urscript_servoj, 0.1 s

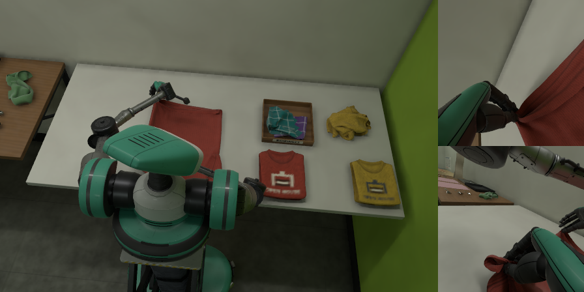R joints 41 22 -70 120 14 -51 58, 358 174 866, 0 53 -85, 79 52 32, 0, tips 13 39 125, 22 51 126, 1 51 125, -13 47 122, -27 49 109. L joints 82 17 -81 58 29 -75 39, 699 169 863, 1 50 -87, -100 0 -1, 0, tips 15 -48 124, 23 -56 127, 8 -57 128, -12 -47 121, -28 -49 110. Torso joints 231. Base. Camera -514 -212 2262, 57 3 -82, 9 -100 2
servoj([0.7187, 0.3871, -1.2268, 2.0944, 0.2463, -0.8907, 1.0059]) # right
rq_move(255) # right
set_thumb([0.013, 0.039, 0.125]) # right
set_index([0.022, 0.051, 0.126]) # right
set_middle([0.001, 0.051, 0.125]) # right
set_ring([-0.013, 0.047, 0.122]) # right
set_little([-0.027, 0.049, 0.109]) # right
servoj([1.4295, 0.2918, -1.4149, 1.0172, 0.4976, -1.3158, 0.6787]) # left
rq_move(255) # left
set_thumb([0.015, -0.048, 0.124]) # left
set_index([0.023, -0.056, 0.127]) # left
set_middle([0.008, -0.057, 0.128]) # left
set_ring([-0.012, -0.047, 0.121]) # left
set_little([-0.028, -0.049, 0.110]) # left
set_torso([0.231])
set_base([0.000, 0.000, 0.0000])

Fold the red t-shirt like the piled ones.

servoj([0.6936, 0.4233, -1.2134, 2.1150, 0.2379, -0.8364, 1.0135]) # right
set_thumb([0.020, 0.081, 0.101]) # right
set_index([0.018, 0.026, 0.114]) # right
set_middle([0.005, 0.040, 0.120]) # right
set_little([-0.028, 0.050, 0.109]) # right
servoj([1.4370, 0.2628, -1.4257, 0.9944, 0.4864, -1.3335, 0.6741]) # left
rq_move(254) # left
set_thumb([0.021, -0.088, 0.100]) # left
set_index([0.019, -0.030, 0.114]) # left
set_middle([0.005, -0.039, 0.118]) # left
